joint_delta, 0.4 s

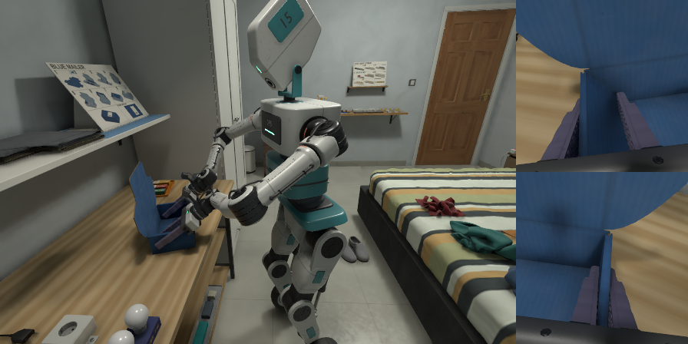R joints 59 44 -98 104 1 -62 98, 578 -212 27, 80 -6 -60, -7 -100 0, 10. L joints 65 15 -104 90 3 -70 101, 592 11 43, 84 -6 -54, -7 -100 0, 44. Torso joints 380. Base. Camera 461 861 616, -27 -89 -37, -95 31 -3

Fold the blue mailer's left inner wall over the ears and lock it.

R466487493470420503549499 L509514490509504503508490 T499
